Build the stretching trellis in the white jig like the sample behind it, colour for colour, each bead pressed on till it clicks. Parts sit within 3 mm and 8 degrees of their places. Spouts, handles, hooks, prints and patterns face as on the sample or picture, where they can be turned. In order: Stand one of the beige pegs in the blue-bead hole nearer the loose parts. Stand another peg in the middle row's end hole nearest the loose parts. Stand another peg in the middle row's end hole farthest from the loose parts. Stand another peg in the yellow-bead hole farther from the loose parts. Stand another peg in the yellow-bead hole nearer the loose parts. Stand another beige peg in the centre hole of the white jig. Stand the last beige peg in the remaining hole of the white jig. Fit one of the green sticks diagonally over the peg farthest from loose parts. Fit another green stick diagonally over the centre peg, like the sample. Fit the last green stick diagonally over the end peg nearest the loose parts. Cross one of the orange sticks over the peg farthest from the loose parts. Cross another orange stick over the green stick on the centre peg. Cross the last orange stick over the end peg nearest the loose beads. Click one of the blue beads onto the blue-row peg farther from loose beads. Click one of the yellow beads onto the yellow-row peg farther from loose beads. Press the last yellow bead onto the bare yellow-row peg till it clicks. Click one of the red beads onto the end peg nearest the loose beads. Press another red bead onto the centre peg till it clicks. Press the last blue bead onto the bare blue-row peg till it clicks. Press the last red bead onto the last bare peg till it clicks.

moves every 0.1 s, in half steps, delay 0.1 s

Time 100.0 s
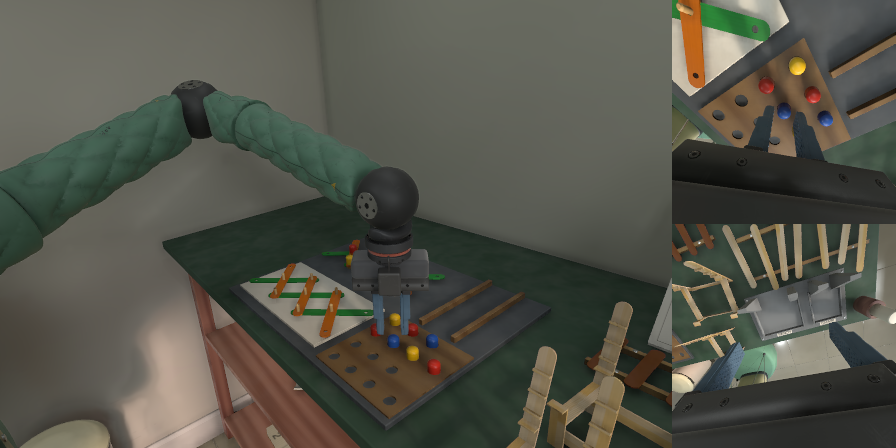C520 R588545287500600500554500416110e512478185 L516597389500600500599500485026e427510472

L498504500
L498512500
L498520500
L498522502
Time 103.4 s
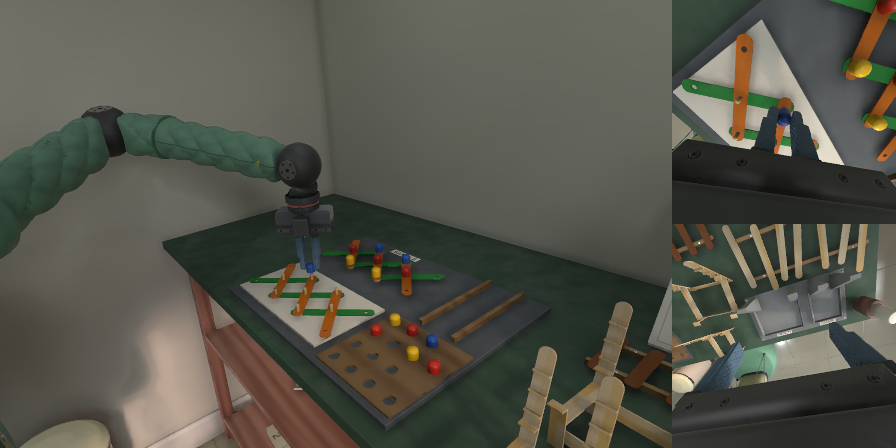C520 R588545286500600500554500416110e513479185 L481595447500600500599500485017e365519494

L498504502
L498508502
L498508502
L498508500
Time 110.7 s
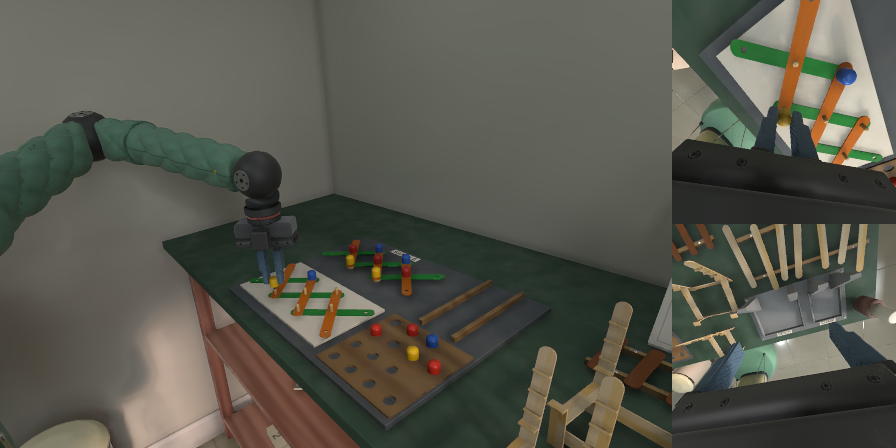C520 R588545287500600500554500416110e513478185 L463595434500600500599500485017e354521494

hold
hold
L496502499
L498506500
L498508500
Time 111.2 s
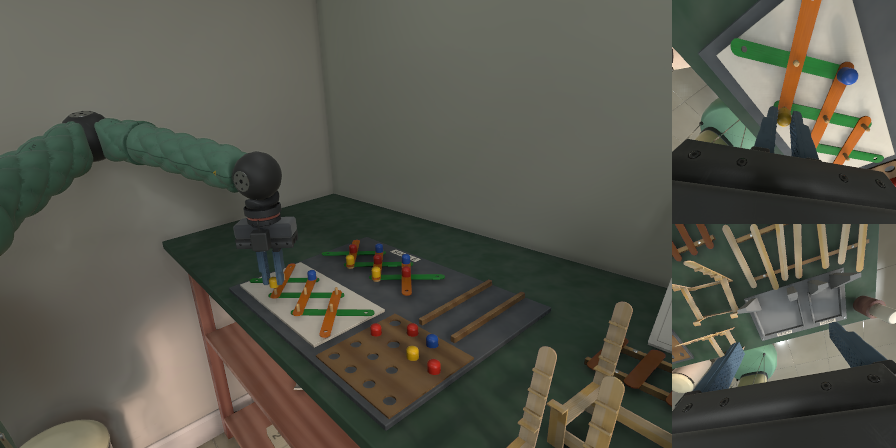C520 R588545287500600500554500416110e513478185 L463596434500600500599500485017e354521494

L498510500
L498510500
L498510500
L498508500
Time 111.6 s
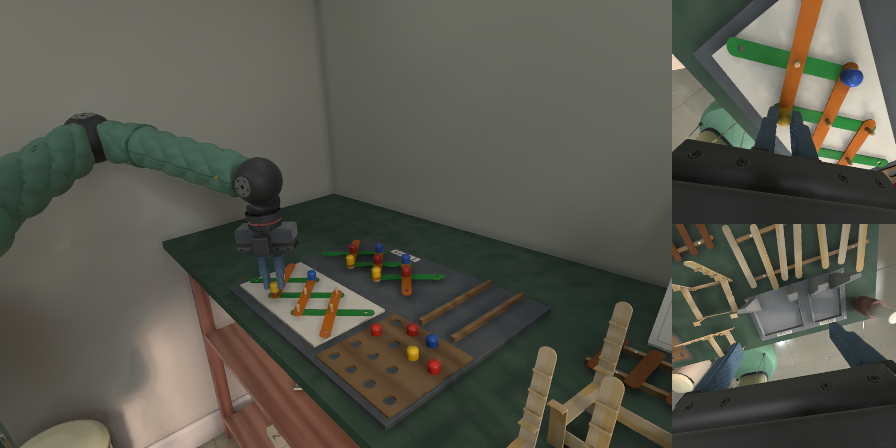C520 R588545286500600500554500416110e513478185 L463598434500600500599500485017e354522494

L498508500
L498510500
L498512502
L498516502
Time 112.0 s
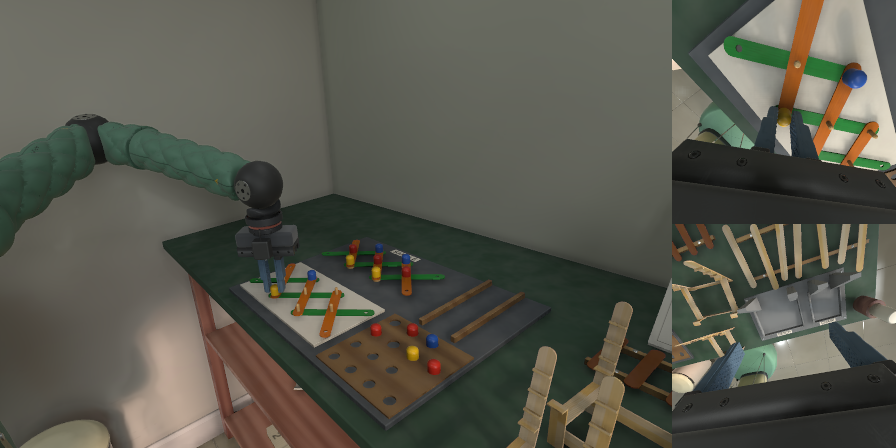C520 R588545286500600500554500416110e513478185 L463600434500600500599500485017e355523495

L498518502
L498498502
hold
hold
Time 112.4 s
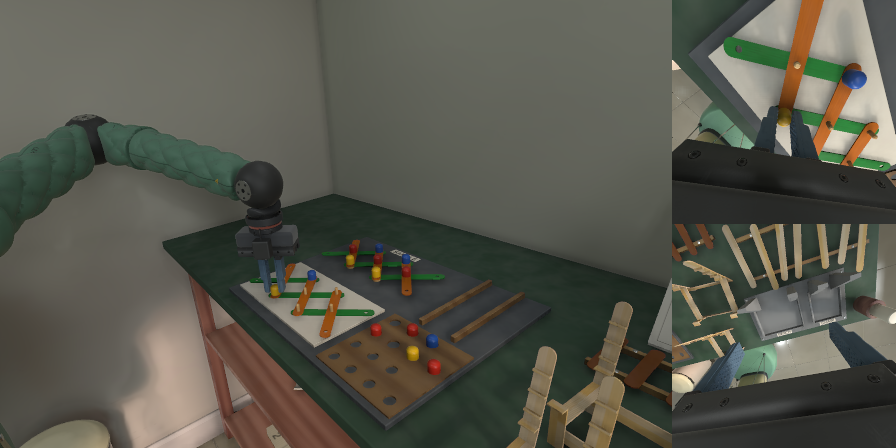C520 R588546287500600500554500416110e513478185 L464600434500600500599500485017e354523495

hold
hold
hold
L496500499500500500510
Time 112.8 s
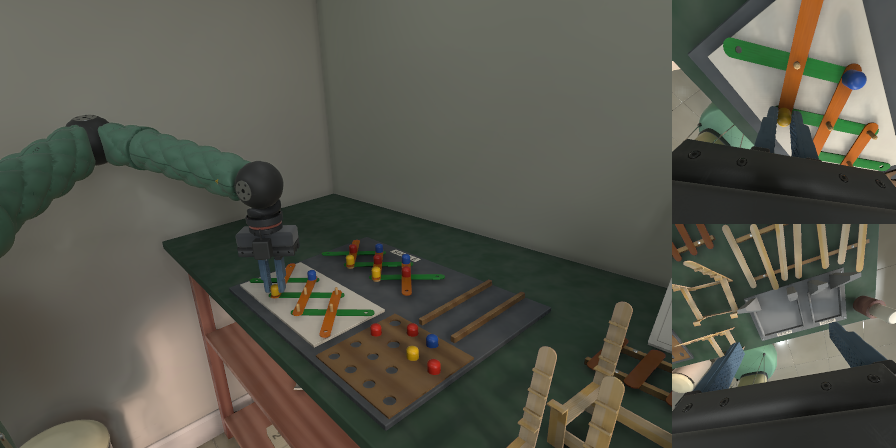C520 R588545286500600500554500416110e513478185 L463600434500600500599500485017e354523495

L496500499500500500509
hold
hold
L498494500
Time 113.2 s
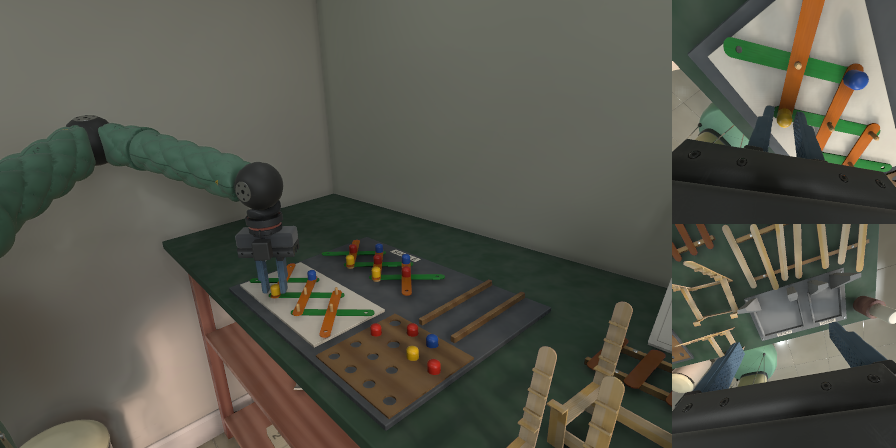C520 R588545287500600500554500416110e513478185 L463600434500600500599500485026e354523495

L498480500
L503466494
L520464479
L541472462e572474494
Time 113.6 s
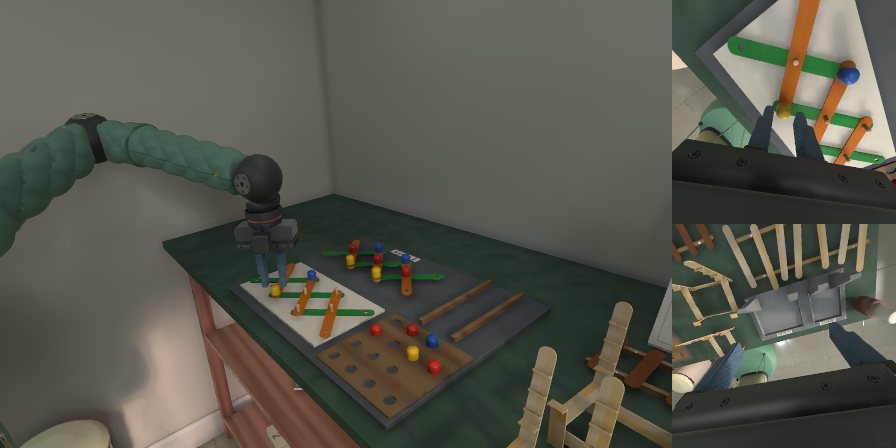C520 R588545286500600500554500416110e513478185 L465594432500600500599500485026e357521494

L560482445e599468491
L572490437e616474486
L575494430e621480482
L573496431e616482477
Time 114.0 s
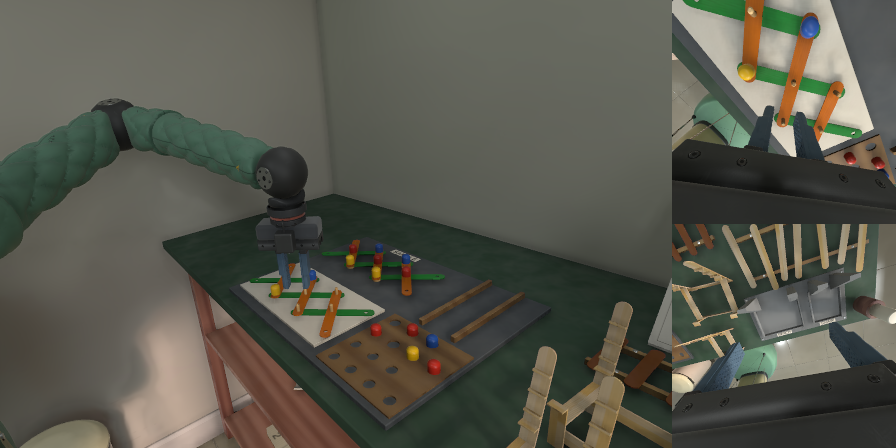C520 R588545286500600500554500416110e513478185 L480592419500600500599500485026e379514491

L572496433e615484471
L572496433e611488468
L572498433e610494464
L572498433e606496460
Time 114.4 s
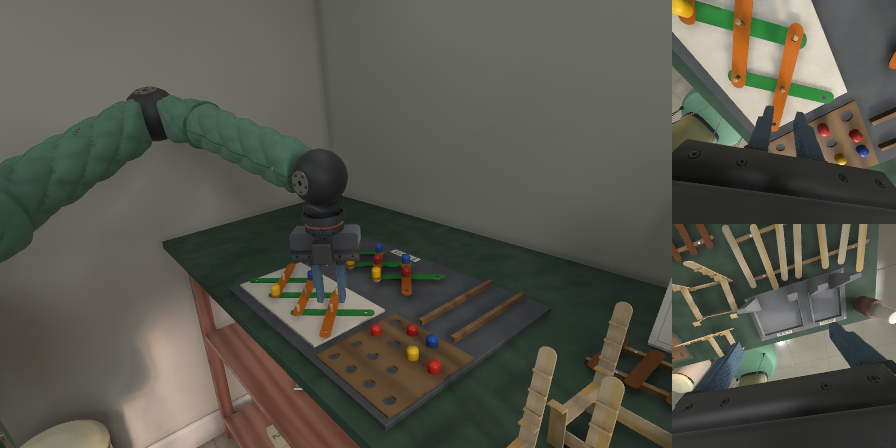C520 R588545286500600500554500416110e513478185 L497592404500600500599500485026e403510484

L575500432e605502457
L575500432e604500451
L572502433e598504450
L570506435e594510449
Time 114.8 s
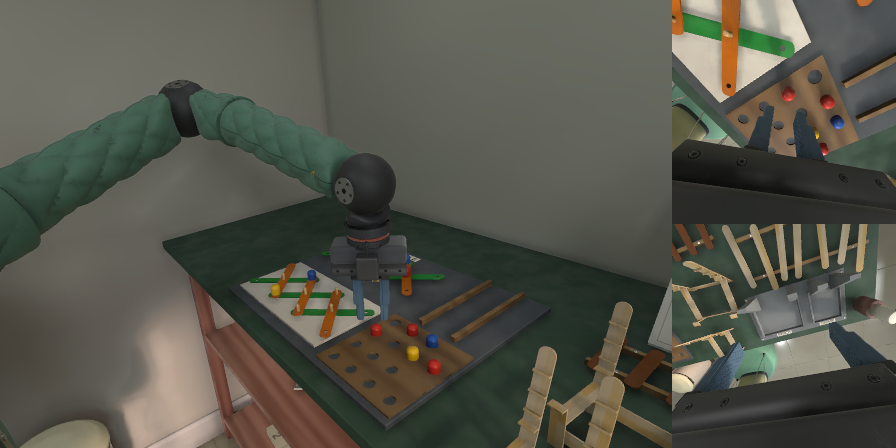C520 R588545286500600500554500416110e512478185 L514593388500600500599500485026e424509473

L556518449e576518458
L539524464e556524471
L517516485e531516483
Le513510494
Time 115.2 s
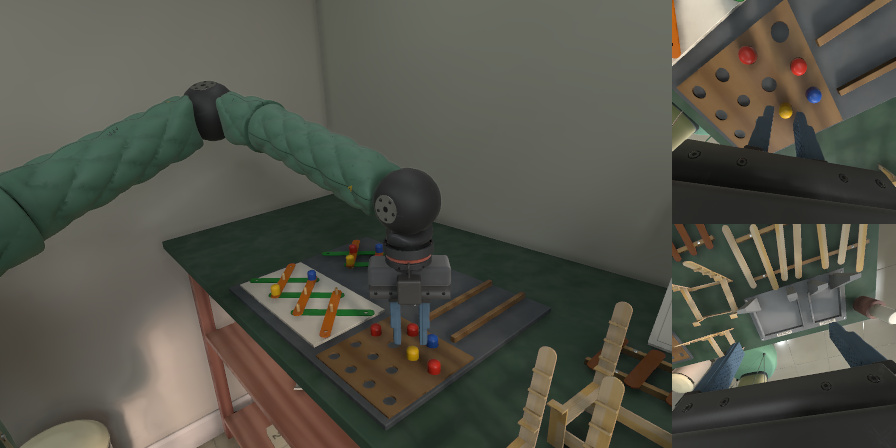C520 R588545286500600500554500416110e512478185 L523597380500600500599500485026e435511466

hold
L496498499
L498500500
L498506500
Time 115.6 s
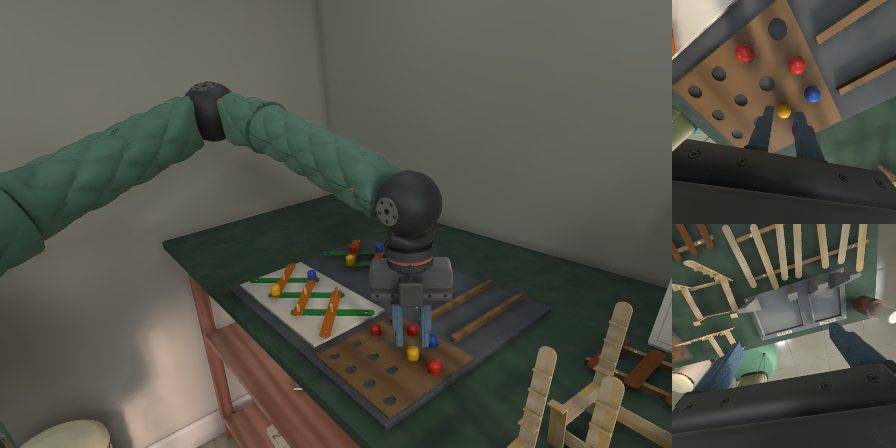C520 R588545286500600500554500416110e512478185 L523597380500600500599500485026e436512467

L498512498
L496518497
L496520499
L498512502
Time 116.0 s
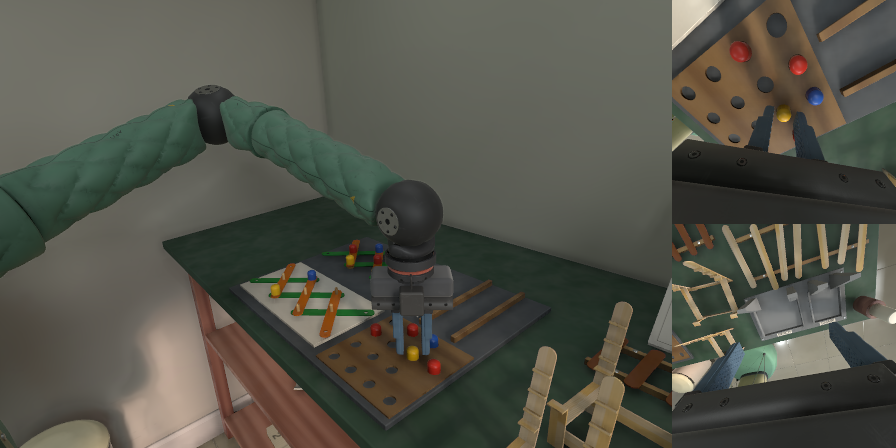C520 R588545286500600500554500416110e512478185 L523602380500600500599500485026e436514467

hold
hold
L498498500500500500474
hold
